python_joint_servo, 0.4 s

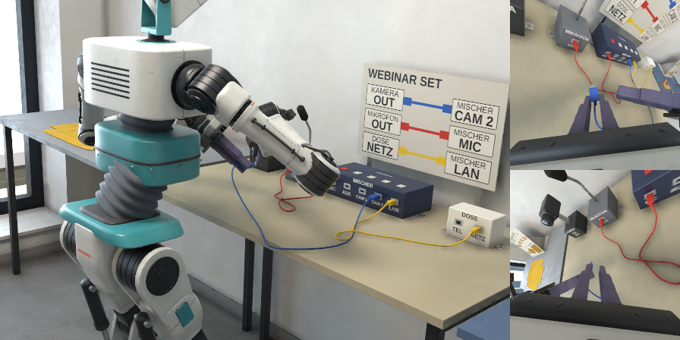R joints 38 42 -57 131 -142 62 94, 436 -13 127, 48 58 -65, -12 -70 -71, 20. L joints 18 40 -38 127 -134 59 57, 434 43 90, 44 -63 -64, -13 -75 65, 20. Torso joints 354. Base. Camera -942 -1388 641, 68 68 -27, 72 -70 4
right.servo_j([0.671, 0.725, -1.000, 2.280, -2.472, 1.087, 1.633])
right.gripper.move(0.020)
left.servo_j([0.309, 0.699, -0.669, 2.218, -2.346, 1.025, 0.989])
left.gripper.move(0.020)
torso.move(0.354)
base.move(0.000, 0.000, 0.000)

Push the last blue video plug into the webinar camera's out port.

right.servo_j([0.692, 0.760, -1.001, 2.313, -2.445, 1.090, 1.650])
left.servo_j([0.472, 0.723, -0.699, 2.112, -2.386, 1.212, 0.924])
left.gripper.move(0.000)
base.move(0.000, 0.000, 0.001)
